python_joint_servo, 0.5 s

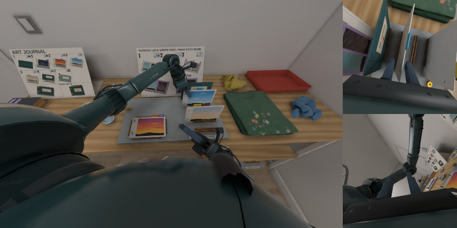R joints 17 24 -57 95 -11 50 102, 333 70 179, 3 84 53, 59 42 -69, 36. L joints 57 25 -46 69 -111 79 -37, 610 126 117, 20 -45 -87, -91 -42 1, 28. Torso joints 393. Base. Head 22 50. Camera 101 29 537, 60 24 -77, 38 -93 0
right.servo_j([0.293, 0.420, -1.002, 1.659, -0.200, 0.872, 1.784])
right.gripper.move(0.036)
left.servo_j([0.997, 0.428, -0.797, 1.203, -1.938, 1.379, -0.638])
left.gripper.move(0.028)
torso.move(0.393)
base.move(0.000, 0.000, 0.000)
head.move(0.385, 0.872)

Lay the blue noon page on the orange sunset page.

right.servo_j([0.292, 0.420, -1.003, 1.656, -0.200, 0.875, 1.782])
left.servo_j([0.982, 0.419, -0.768, 1.208, -1.964, 1.391, -0.634])
left.gripper.move(0.000)
torso.move(0.394)
head.move(0.384, 0.871)
